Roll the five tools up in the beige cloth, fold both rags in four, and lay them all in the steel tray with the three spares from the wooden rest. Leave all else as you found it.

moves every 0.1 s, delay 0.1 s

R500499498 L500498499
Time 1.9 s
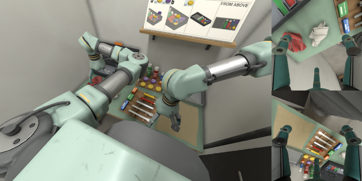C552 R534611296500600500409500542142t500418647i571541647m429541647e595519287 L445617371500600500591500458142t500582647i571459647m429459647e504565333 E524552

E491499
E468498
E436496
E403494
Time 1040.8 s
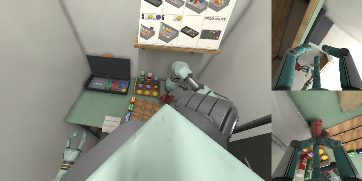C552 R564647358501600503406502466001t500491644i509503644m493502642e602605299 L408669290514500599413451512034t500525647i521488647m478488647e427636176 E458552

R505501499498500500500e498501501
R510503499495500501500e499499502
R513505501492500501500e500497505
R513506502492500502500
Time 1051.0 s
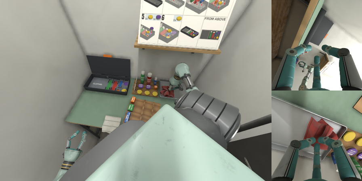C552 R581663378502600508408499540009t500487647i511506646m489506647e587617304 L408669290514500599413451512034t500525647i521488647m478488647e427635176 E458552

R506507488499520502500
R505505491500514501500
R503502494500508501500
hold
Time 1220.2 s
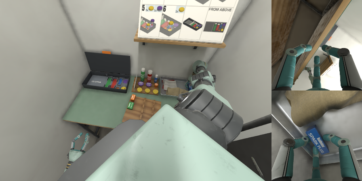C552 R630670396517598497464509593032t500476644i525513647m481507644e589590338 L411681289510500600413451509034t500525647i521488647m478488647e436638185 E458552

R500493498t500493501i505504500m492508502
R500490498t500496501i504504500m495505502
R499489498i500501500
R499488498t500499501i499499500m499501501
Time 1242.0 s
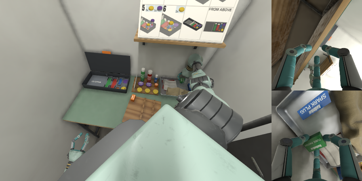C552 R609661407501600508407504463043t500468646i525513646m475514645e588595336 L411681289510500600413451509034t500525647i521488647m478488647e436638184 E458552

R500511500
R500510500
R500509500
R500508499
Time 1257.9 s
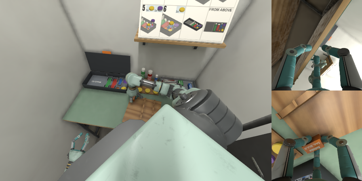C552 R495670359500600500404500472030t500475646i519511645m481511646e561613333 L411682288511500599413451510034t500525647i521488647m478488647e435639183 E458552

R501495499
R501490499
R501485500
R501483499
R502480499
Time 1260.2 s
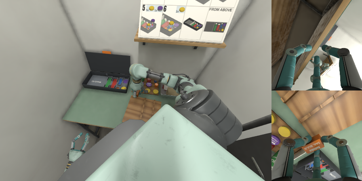C552 R504652360499600500402499480030t500475646i519511645m481511646e571604337 L411682288511500599413451510034t500525647i521488647m478488647e435638183 E458552

R531499519501517501500e514510485
R538499520501519501500e517510483
R544499521502521500500e519509481
R550500520502522500500e521509478
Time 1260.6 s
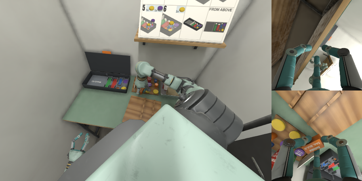C552 R513652366498600501400498497030t500475646i519511645m481511646e575606333 L411682288511500599413451510034t500525647i521488647m478488647e435639183 E458552

R555500518502522500500e523508476
R559500515502522500500e524507475
R562499512502521500500e524506474
R564498510502521500500e523505474
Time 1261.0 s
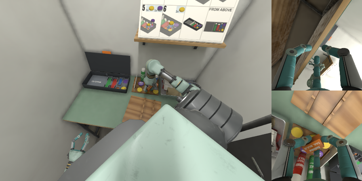C552 R529653372498600503402498521030t500475646i519511645m481511646e583609326 L411682288511500599413451510034t500525647i521488647m478488647e435639183 E458552

R565496507502520500500e522503474
R564495504501519500500e521502476
R561495502501518500500e519501477
R557495499501517499500t500509497m511491494e517500479
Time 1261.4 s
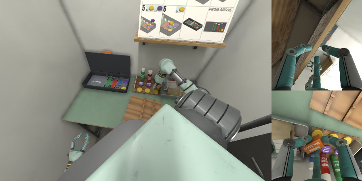C552 R553652376499600505411496546030t500475646i519511645m481511646e592610315 L411682288511500599413451510034t500525647i521488647m478488647e435639183 E458552

R552494498501515499500e515499482
R546493497501513499500e513498484
R538494496501510499500e511498487
R529494496501508499500e508498490
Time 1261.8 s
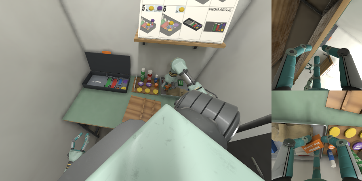C552 R570651376500600506420496560030t500475646i519511645m480511646e597610309 L411682288511500599413451510034t500525647i521488647m478488647e434639183 E458552

R520496497
R511497497500503500500
hold
hold
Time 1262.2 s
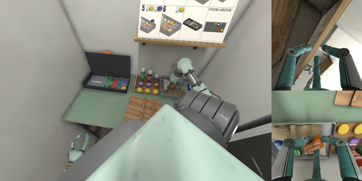C552 R576650375501600507424496564030t500475646i519511645m480510646e598610307 L411682288511500599413451510034t500525647i521488647m478488647e434639183 E458552

R500498499
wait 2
R516498505500504500500
R532499511499508500500
R543499516499511500500e499496509
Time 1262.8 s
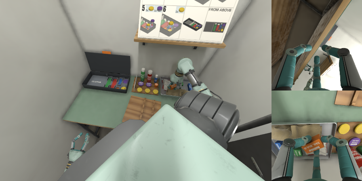C552 R577650376501600507424496565030t500475646i519511645m480510646e598609307 L411682288511500599413451510034t500525647i521488647m478488647e434639183 E458552

R546500517499512500500e497496512
R544500516499512500500e496495513
R542500515499513500500i490493495m512493494e497493515
R538501514499513500500e497492516
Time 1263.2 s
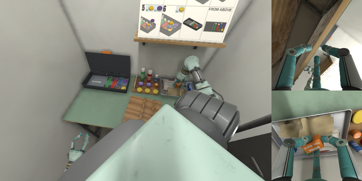C552 R592650381501600505433497574030t500475646i519511645m480510646e598608310 L411682288511500599413451510034t500525647i521488647m478488647e434639183 E458552

R535502512499513500500e497491516
R532502511499512500500e497490517
R529502510499512500500
R524503509499512500500
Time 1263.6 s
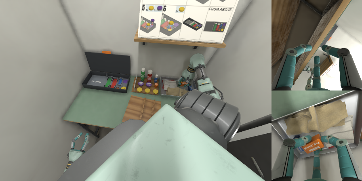C552 R605651387501600503446498584030t500475646i519510645m481511645e597604317 L411682288511500599413451510034t500525647i521488647m478488647e434638183 E458552

R521503508499512500500
R516504506499512500500
R512504505499512500500
R508505503499509500500
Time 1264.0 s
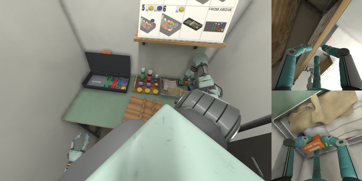C552 R610652393500600501456499590030t500475646i519510645m481511645e596600324 L411681289510500600413451509034t500525647i521488647m478488647e436638185 E458552

R506506502
R504508502
R503510501
R502512500
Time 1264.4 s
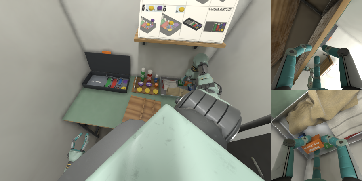C552 R613655395500600500463500593030t500475646i519510645m481511645e595599326 L411681289510500600413451509034t500525647i521488647m478488647e436638184 E458552

R501512500
R501509499
Rt500510496i490494496m511492495
hold
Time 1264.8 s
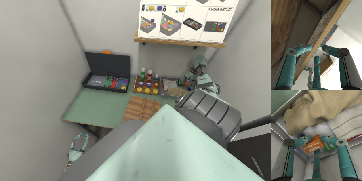C552 R613659395500600500463500593030t500475646i519510645m481511645e594599327 L411681289510500600413451509034t500525647i521488647m478488647e436638184 E458552

hold
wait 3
R499498498
hold
hold
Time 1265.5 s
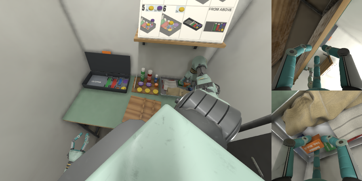C552 R613660395500600500463500593030t500475646i519510646m481511646e594599327 L411681289510500600413451509034t500525647i521488647m478488647e436638184 E458552

hold
R500506499
R499514499
R499518499
R499517498
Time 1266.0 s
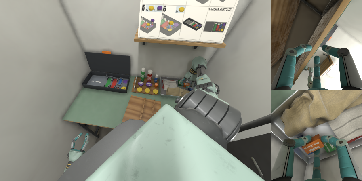C552 R614662391500600500464500593030t500475646i519510646m481511646e594600324 L411682288511500599413451510034t500525647i521488647m478488647e434639183 E458552

R500513498
R500510498
R500507498
R499506499
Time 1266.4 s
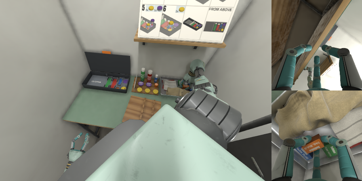C552 R613667395500600500463500593030t500475646i519510646m481511646e592600328 L411681289510500600413451509034t500525647i521488647m478488647e436638184 E458552

R499504499
R499502499i489494495
hold
R500499498
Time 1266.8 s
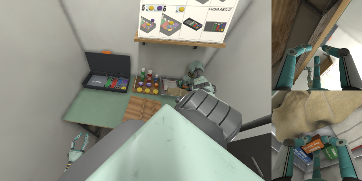C552 R613669395500600500463500593030t500475646i519510646m481511646e591600328 L411681289510500600413451509034t500525647i521488647m478488647e436638184 E458552

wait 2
Rt500505499i494497498m505495498
Rt500499500i500499500m501500500
Rt500498500i501501500m499501500
Rt500498500i503501500m498501500
Rt500497500i503502500m497502500
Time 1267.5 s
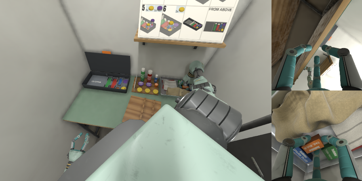C552 R613669395500600500463500593033t500473646i520511646m479512646e592601328 L411681289510500600413451509034t500525647i521488647m478488647e436638185 E458552

Rt500497500i503502500m497502500
Ri503502500m497502500
Ri504502500m497502500
Ri503502500m497502500
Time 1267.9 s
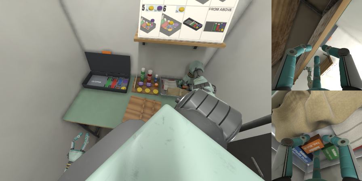C552 R613670395500600500463500593040t500470646i523513646m476514646e591601328 L411681289510500600413451509034t500525647i521488647m478488647e436638184 E458552

hold
R500497499
R500494499
R500491499i501501500
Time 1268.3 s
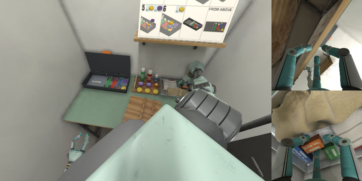C552 R613669395500600500463500593044t500470646i526515646m474515646e592600328 L411681289510500600413451509034t500525647i521488647m478488647e436638184 E458552

R500488498
R500486498
R500483498
R500480498
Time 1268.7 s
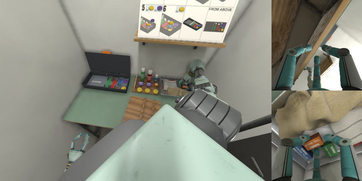C552 R613666395500600500463500593045t500470646i527516646m474515646e592600328 L411681289510500600413451509034t500525647i521488647m478488647e436638184 E458552

R499475498
R498472498
R498471497
R496473495500498500500t500497500i503501500m497502500
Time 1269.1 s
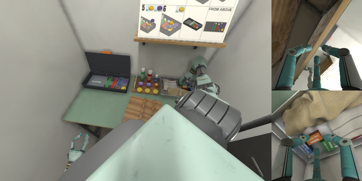C552 R613658395500600500463500593045t500470646i527516646m474515646e595599326 L411681289510500600413451509034t500525647i521488647m478488647e436638184 E458552

R492478493500493500500
R485482491500489500500t500494500i505503500m495503500
R478486488500487501500e500510490
R470488485500486501500t500494500i505503500m495503500
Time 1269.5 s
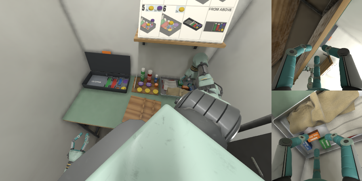C552 R609651393500600500454500589055t500464646i531518646m469518646e597600323 L411681289510500600413451509034t500525647i521488647m478488647e436638185 E458552

R462489482500486501500
R456491480500486500500t500494500i505503500m495503500
R450493477499486500500m496502500
R456495479499488500500
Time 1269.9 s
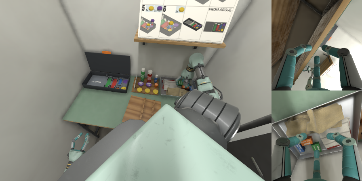C552 R598649388500600501442500582065t500459646i535520646m465520646e597604319 L411681289510500600413451509034t500525647i521488647m478488647e436638185 E458552

R471498485
R486499492
hold
R499498499
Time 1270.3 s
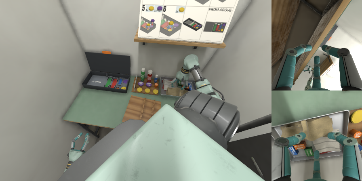C552 R589650380501600500436501577069t500457646i537521646m463521646e599606312 L411682288511500599413451510034t500525647i521488647m478488647e434639183 E458552

Re497503501
hold
hold
hold
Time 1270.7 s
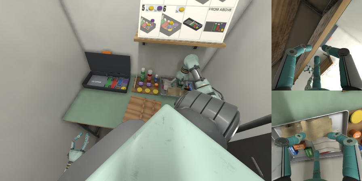C552 R589650380500600500436500577069t500457646i537521646m463521646e598606312 L411682288511500599413451510034t500525647i521488647m478488647e434639183 E458552

R487498494500497500500t500497500i503502500m497502500 Lt500502500i502499500m498499500
R475498489500494500500t500496500i504502500m496502500 Lt500503500i503498500m497498500
R465498484500492500500t500495500i505503500m495503500 Lt500505500i504498500m496497500
R462498483500491500500e501502496 Lt500503500m498498500
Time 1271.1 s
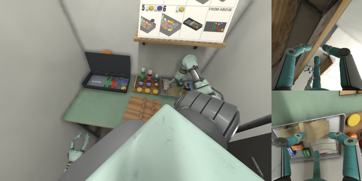C552 R583648381500600500432500574075t500454646i539523646m461523646e598606315 L411681289510500600413451509038t500527647i523487647m477487647e436638185 E458552

R462498482500491500500t500495500i504503500m496503500e499503497 Lt500505500i505497500m496497500
R462498482500491501500 Lt500503500i503498500m497499500
R463497482500491501500t500495500i505503500m495503500 Lt500506500i505497500m495497500
R463497482500491501500m497502500 Lt500503500i502499500m497499500
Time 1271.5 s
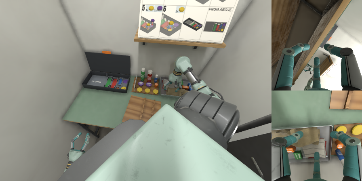C552 R570649372500600500425500567086t500449646i544526646m456526646e599607310 L411682288511500599413451510049t500532647i528484647m472484647e434639183 E458552

R464497482500491500500t500495500i505503500m495503500e498499504 Lt500506500i505497500m495497500
R465497482500492500500i503501500m497501500e497500505 Lt500503500i503498500m497498500
R465497482500493500500t500494500i505503500m495503500e496499506 Lt500506500i506497500m494497500
R465497482500494501500t500497500i503501500m497501500e496498508 Lt500502500i503498500m497498500
